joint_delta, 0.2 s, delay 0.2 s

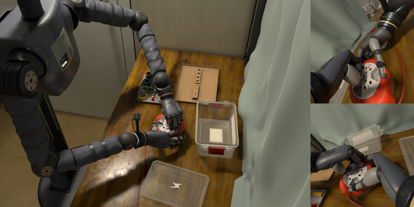R joints 4 18 -38 93 21 -19 67, 491 20 50, 15 86 -49, 98 -19 -2, 96, tips 26 -10 124, 28 102 126, 4 129 120, -15 129 112, -35 117 91. L joints 56 37 -96 89 56 -7 4, 512 19 52, 17 -31 -93, -46 81 -36, 0, tips 21 -44 80, 17 -47 124, 6 -44 75, -10 -40 66, -22 -38 60. Torso joints 746. Base. Camera 646 -854 1123, -16 68 -72, 98 19 -4

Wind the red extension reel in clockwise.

R504495497484499489499499t489502501i493501500m500500500r500500500l500500500 L383590604613403459510500t500499500i499498501m500500500r500500500l500500500 T498 B500500500
